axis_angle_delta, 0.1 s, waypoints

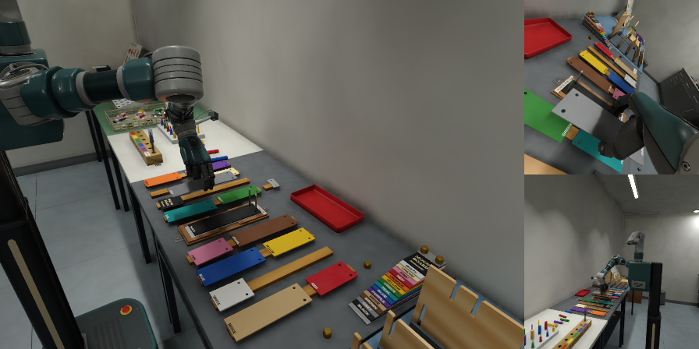R 423 -208 114, 0 -1 -100, -1 -100 1, 56, tips 15 11 125, 24 82 126, 6 82 126, -9 40 63, -22 39 58. Base. Camera 119 -1028 598, 47 75 -47, 85 -53 0

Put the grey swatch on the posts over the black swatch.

position: 0.8 -6.9 -0.1; rotation: -0.99 -0.15 -0.03 0.5; gripper: 5.3; thumb: 0.0 0.2 0.0; index: 0.0 -0.1 0.0; middle: 0.0 0.0 0.0; ring: 0.0 0.0 0.0; little: 0.0 0.0 0.0
base: 0.0 0.0 0.0
